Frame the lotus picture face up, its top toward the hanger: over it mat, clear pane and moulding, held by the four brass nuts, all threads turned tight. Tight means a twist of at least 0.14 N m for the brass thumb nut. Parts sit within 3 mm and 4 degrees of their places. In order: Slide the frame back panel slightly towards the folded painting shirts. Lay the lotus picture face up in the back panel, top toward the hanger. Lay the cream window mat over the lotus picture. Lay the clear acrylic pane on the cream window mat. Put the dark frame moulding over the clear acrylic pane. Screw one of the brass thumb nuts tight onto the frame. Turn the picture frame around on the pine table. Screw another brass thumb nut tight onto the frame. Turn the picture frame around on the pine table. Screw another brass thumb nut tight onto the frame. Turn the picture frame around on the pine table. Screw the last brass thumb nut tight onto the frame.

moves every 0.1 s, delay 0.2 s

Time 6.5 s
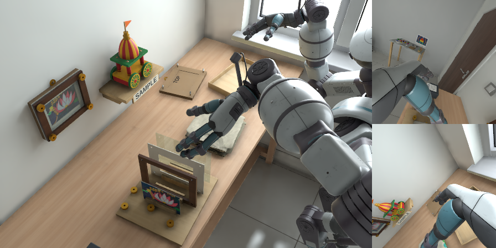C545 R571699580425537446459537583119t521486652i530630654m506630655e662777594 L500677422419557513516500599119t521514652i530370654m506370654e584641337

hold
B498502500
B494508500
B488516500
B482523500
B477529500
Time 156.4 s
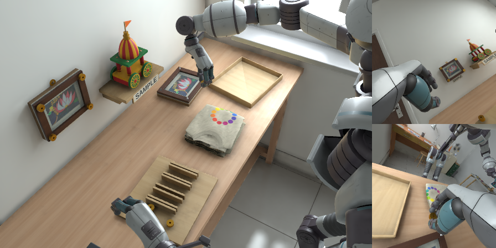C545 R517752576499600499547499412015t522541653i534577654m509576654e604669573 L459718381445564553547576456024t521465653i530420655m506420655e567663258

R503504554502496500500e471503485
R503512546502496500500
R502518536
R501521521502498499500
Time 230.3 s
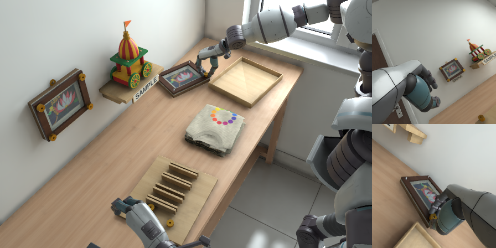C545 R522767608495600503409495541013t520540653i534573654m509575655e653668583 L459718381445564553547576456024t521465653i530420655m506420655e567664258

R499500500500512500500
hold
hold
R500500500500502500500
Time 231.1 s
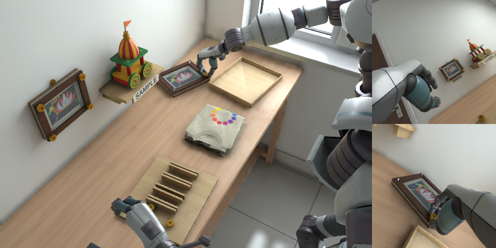C545 R522767608496600504419494559013t520540653i534573654m509575655e653670582 L459718381445564553547577456024t521465653i530420655m506420655e567664258

hold
R500500501500509500500t509522493
R500500501501517500500t509521493i498491497
R499500500501513500500m500489495
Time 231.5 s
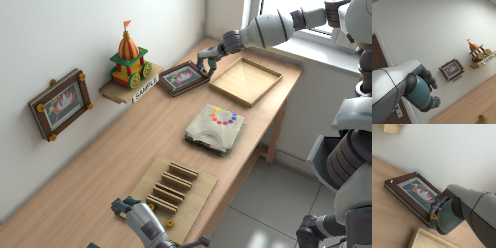C545 R522767608496600504426494567013t520540653i534573654m508575655e652672582 L459718381445564553547577456024t521465653i530420655m506420655e567664258

hold
R499500500500502500500
hold
hold
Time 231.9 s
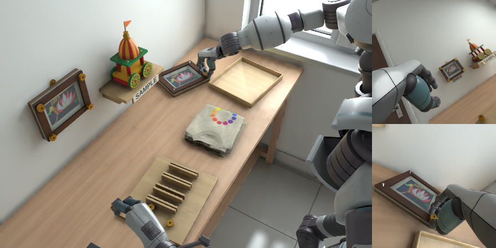C545 R522767608497600505437494578014t520540653i534573654m509575655e650674582 L459718381445564553547576456024t521465653i530420655m506420655e567664258

R499500501500509500500e492499500
R499500500500516500500
R499500500500513500500t510521493
hold
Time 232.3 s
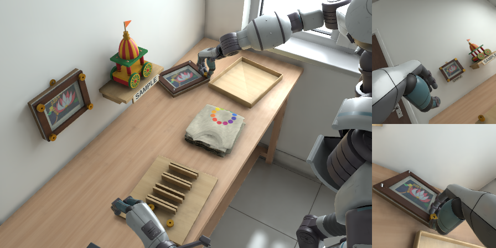C545 R522767608497600505442494581014t520540653i534573654m509575655e648674582 L459718381445564553547577456024t521465653i530420655m506420655e567664258

hold
R500500501498501498500t508517495i498494497m499491496
R499499502495501497500t503506499i499498499m500497499
R499499502496501497500t500499500i500501500m500501500
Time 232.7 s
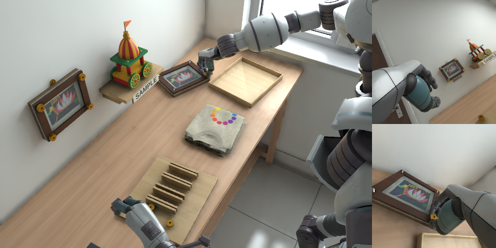C545 R522767608497600505451494587014t520540653i534573654m509575655e646674582 L459718381445564553547577456024t521465653i530420655m506420655e567663258

R499499501499500499500
R500499500500498500500t501500500m500501500
R501499500500496500500t501500500i500501500
R500498500500490500500t501498500i500503500m500503500
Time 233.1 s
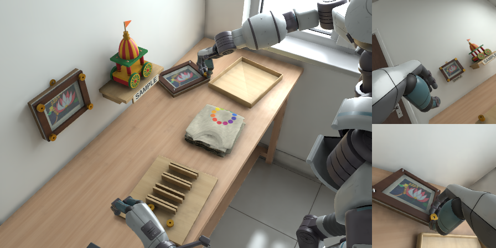C545 R522766608501600501450500587018t519537653i534574654m509577655e645674582 L459718381445564553547576456024t521465653i530420655m506420655e567663258

R500499500500483500500t501494499i500509500m500507499
R500499500499475500500t502490499i500512500m500511499
R501500500499469500500t502494500i500509500m500507499e511487502
R501500501499467500500m500503500
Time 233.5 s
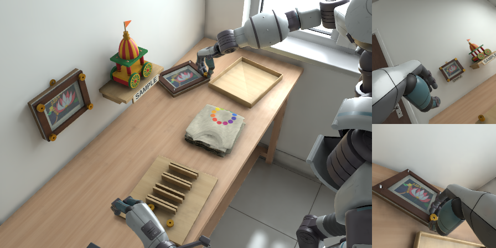C545 R522766608501600501435500576027t520534653i534580654m509582655e649672582 L459718381445564553547577456024t521465653i530420655m506420655e567663258

R501500500499470501500e503486502
R501501500499474500500
R500499501499477500500t500501500m500499500
R500500501499477500500
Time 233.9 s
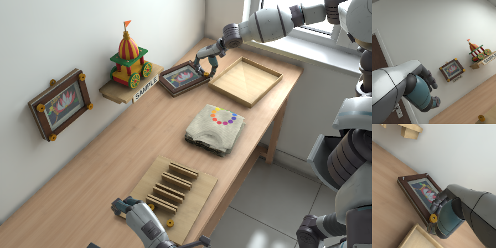C545 R522766608501600501410501544037t521529653i534586654m509587654e650668583 L459718381445564553547577456024t521465653i530420655m506420655e567663258

R501501501499477501500
R500501500499477501500
R500503500500484503500
R500506500500493506500
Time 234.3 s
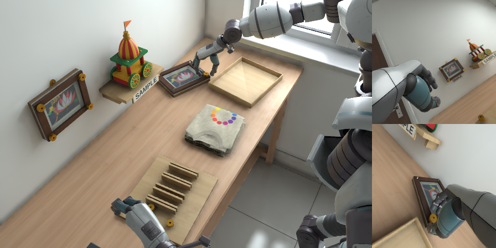C545 R522766608501600501401501512036t521530653i534586654m509586654e649667583 L459718381445564553547576456024t521465653i530420655m506420655e567663258

R502505500
Ri500500501
hold
hold
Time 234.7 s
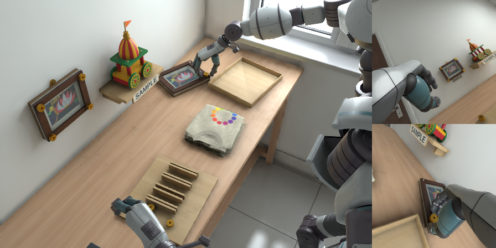C545 R522767608495600500400495497036t521530653i534586654m509586654e651671582 L459718381445564553547576456024t521465653i530420655m506420655e567663258

R500500500500501500500i500499500m500499500
R501499500t500504500i500496500m500496500
Rt500508500i500492500m500492500
R500499501500501500500t500510500i500490500m500490500
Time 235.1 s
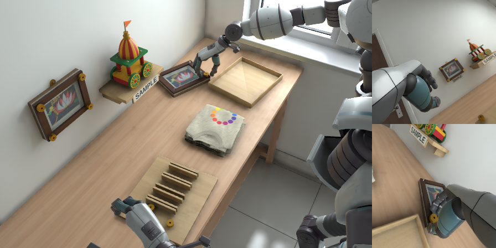C545 R522767608494600500400494498036t521530653i534586655m509586654e651671582 L459718381445564553547576456024t521465653i530420655m506420655e567663258

Rt500510500i500494500m500494500
R500499500500502500500t500498500i500494500m500495500
R500499500500503500500t500504499i499497499m500498499
R500500500500503500500t501515495i498492497m500493497
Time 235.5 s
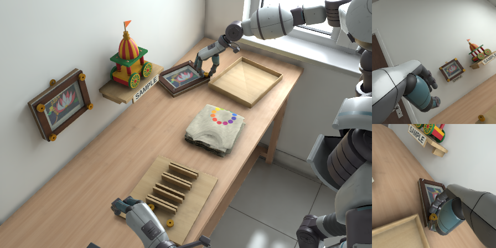C545 R523767609494600500400494499019t522538653i534576655m509577654e651671582 L459718381445564553547577456024t521465653i530420655m506420655e567663258

Rt502523493i498491497m500491496
Rt502521493i499492497
Rt502521494i499491497m499490496
Ri498490497
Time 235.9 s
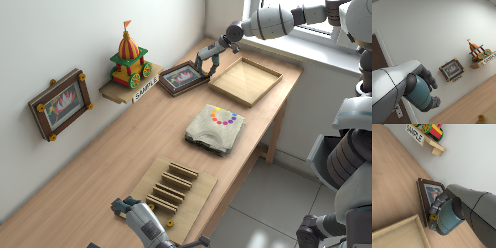C545 R523767609494600500400494503015t521539653i533574654m509575654e652670582 L459718381445564553547577456024t521465653i530420655m506420655e567663258

R500500500500502500500
R500500500500509499500t502522493e499490502
R500500500500516499500t503521493
R500500499501517500500
R500500500501513501500t505520494e504502500
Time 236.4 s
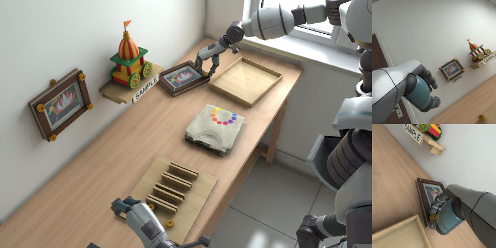C545 R523767609495600501400495508014t520540653i533573654m508575654e652669583 L459718381445564553547577456024t521465653i530420655m506420655e567663258

R499500500500508501500t506522493m500488495
Rt508524491i498490496m500487494
Rt509525491i498489496
Ri498490496
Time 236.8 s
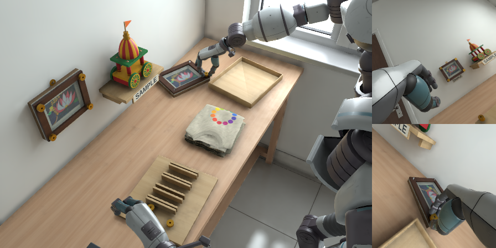C545 R523767608494600502404494526014t517540653i533572654m509576654e653668583 L459718381445564553547576456024t521465653i530420655m506420655e567664258

hold
R500500500500503500500
R500500500500510499500
R500500500500516499500t510525492
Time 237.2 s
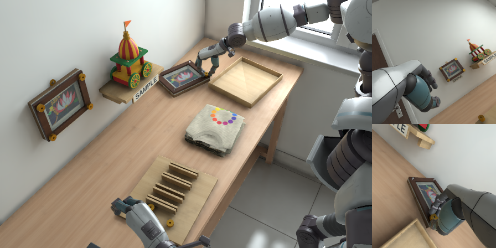C545 R523767608494600502404494527014t517540652i534572654m509576654e653668583 L459718381445564553547577456024t521465653i530420655m506420655e567664258

R500500500500512500500
Rt513525491m498485493
R500500501
hold
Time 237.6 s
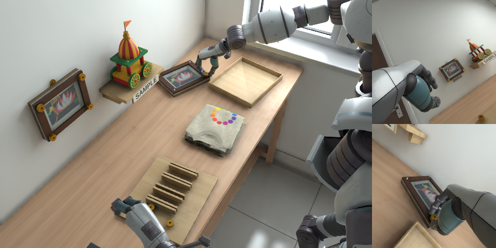C545 R523767608495600502409495541014t516540652i534571654m510577654e654669583 L459718381445564553547576456024t521465653i530420655m506420655e567664258

R500500501500503500500t514526491
R499500500500511500500
R499499500500517500500t515527490i498490496m500484493
R499499500501512500500
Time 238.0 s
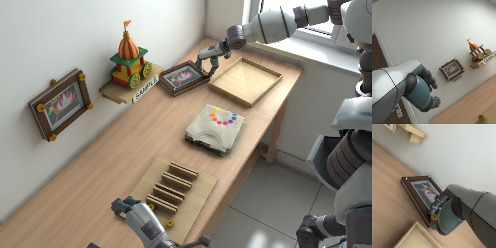C545 R523767608495600503410495543013t516540652i534571654m508577654e654669583 L459718381445564553547577456024t521465653i530420655m506420655e567664258

R500499500501505500500t504526490i498491497m500481492
Rt498522492i498494498m499480491
Rt494513496i499493498m500495499
hold
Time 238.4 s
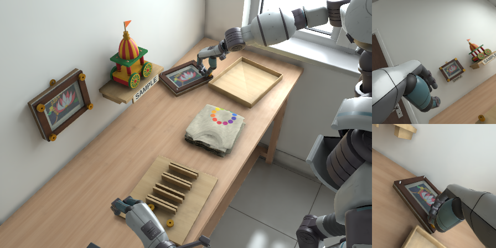C545 R522766609496600504417494555000t530553649i533568652m508563648e653671582 L459718381445564553547576456024t521465653i530420655m506420655e567664258

Rt493489504i501504502m501514508
R499501500t495488504
hold
Rt498492502
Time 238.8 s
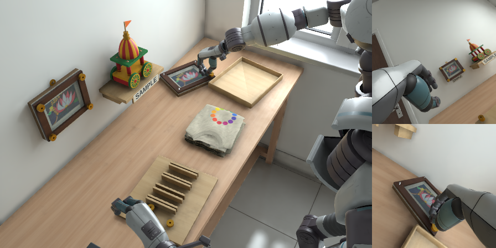C545 R523767608496600504417494556000t524553650i533570654m509567652e654671582 L459718381445564553547576456024t521465653i530420655m506420655e567664258

R500499500500499500500t498493501i500502500m500502500
R500495500499495499500t498489501i500505500m500505500
R501489501498491498500t498485501i500508500m500508500
R501485501498485497500t499484500i500510500m500510500
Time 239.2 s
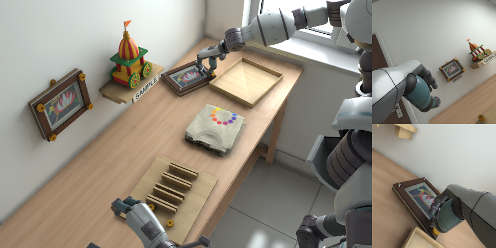C545 R522766608496600504416495554010t522543653i533573655m509573654e653671582 L459718381445564553547576456024t521465653i530420655m506420655e567664258

R502485501498479497500t500486500i500511500m500510500
R502489501498478498500t501494500m500507500
R502495502499479499500t501501500
R503498502499480500500
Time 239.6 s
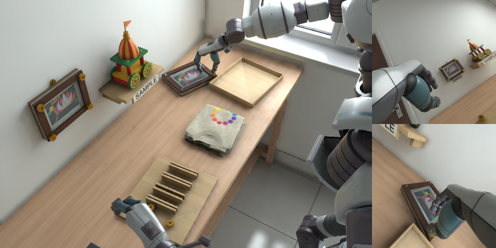C545 R523761609499600501406499533039t521525653i533585655m509585654e654667583 L459718381445564553547577456024t521465653i530420655m506420655e567664258

R503499501499480500500t500503500
R503500500500480500500
R503500500500480500500t500501500
R503500501500481500500e493506499
